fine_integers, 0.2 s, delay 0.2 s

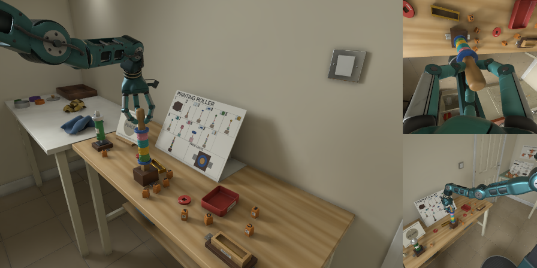R 574 297 1032, -1 -25 -97, -20 -95 25, 20, tips 0 -17 149, 20 11 152, -14 8 149. Base. Camera 348 -519 1351, 46 79 -41, 87 -50 2
57401,29736,103199,28705,-2993,166,2027,0,-1717,14931,1953,1127,15161,-1350,779,14936,0,0,0

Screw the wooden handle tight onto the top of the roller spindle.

57601,29514,103047,27114,-10634,-1053,562,100,-309,14329,-1053,-726,13002,845,32,13638,7,0,-2
